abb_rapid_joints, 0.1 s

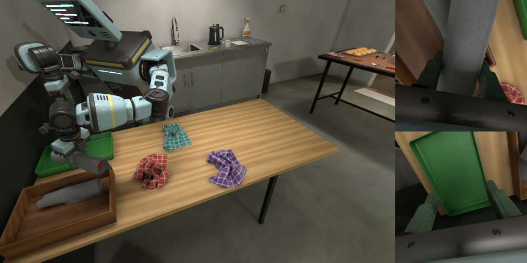R joints 131 5 -83 84 -75 99 -49, 458 41 307, 1 1 -100, 77 64 1, 70. L joints 108 37 -73 75 -91 93 -46, 609 229 187, 4 -19 -98, -99 -11 -2, 49. Torso joints 424. Base. Camera 879 873 681, -72 -36 -59, -42 91 -4
T_ROB_R: MoveAbsJ [131.0,5.4,-83.1,83.6,-74.8,99.3,-49.1], vmax, fine, tool0;
T_ROB_R: g_MoveTo 70.3;
T_ROB_L: MoveAbsJ [108.5,36.7,-73.1,75.5,-90.8,92.6,-45.6], vmax, fine, tool0;
T_ROB_L: g_MoveTo 49.1;
Set_torso [424.0];
Set_base [0.0,0.0,0.0];

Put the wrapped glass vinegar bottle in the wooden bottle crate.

T_ROB_R: MoveAbsJ [131.0,5.5,-83.1,83.7,-74.8,99.3,-49.0], vmax, fine, tool0;
T_ROB_L: MoveAbsJ [108.9,34.9,-73.7,70.3,-94.2,90.2,-42.0], vmax, fine, tool0;
T_ROB_L: g_MoveTo 39.3;
Set_base [0.0,0.1,0.0];
